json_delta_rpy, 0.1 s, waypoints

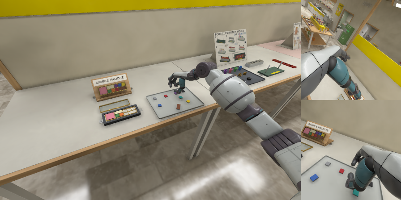R 803 -443 59, 9 32 -94, 99 6 12, 16, tips 24 33 134, 26 84 136, 9 54 93. L 620 100 581, 76 -48 -43, -53 -85 0, 119, tips 21 14 152, 30 -130 154, 6 -130 154. Head -23 40. Camera 209 -33 565, 70 -30 -64, -39 -92 0

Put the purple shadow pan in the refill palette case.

{"right": {"position": {"x": 6.0, "y": -35.2, "z": -15.0}, "rotation": {"roll": 0.9, "pitch": 3.7, "yaw": 0.4}, "grip": 0.14, "thumb": {"thumb_x": 0.1, "thumb_y": -0.7, "thumb_z": 0.0}, "index": {"index_x": 0.1, "index_y": -0.8, "index_z": -0.1}, "middle": {"middle_x": 0.0, "middle_y": 0.2, "middle_z": -1.7}}, "left": {"position": {"x": 0.8, "y": 0.2, "z": 0.1}, "rotation": {"roll": 0.0, "pitch": -0.2, "yaw": -0.8}, "thumb": {"thumb_x": -0.1, "thumb_y": 0.0, "thumb_z": 0.0}, "index": {"index_x": 0.0, "index_y": 0.1, "index_z": 0.0}, "middle": {"middle_x": 0.0, "middle_y": 0.1, "middle_z": 0.0}}, "head": {"pan": -0.6, "tilt": -0.1}}
